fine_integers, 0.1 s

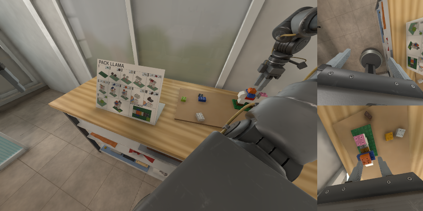R 155 -788 173, 0 -1 -100, -50 87 0, 45. L 609 169 302, 0 0 -100, 0 -100 0, 110. Base. Head -39 43. Camera 115 -53 489, 57 -46 -68, -63 -78 0
15539,-78797,17287,8088,-30307,82,4452,60921,16905,30188,31407,0,36,11000,0,0,0,-6828,7502

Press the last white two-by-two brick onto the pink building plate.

12284,-75630,16699,6390,-30782,-22,4452,60843,16898,30233,31403,0,53,11000,-2,5,-1,-6798,7498
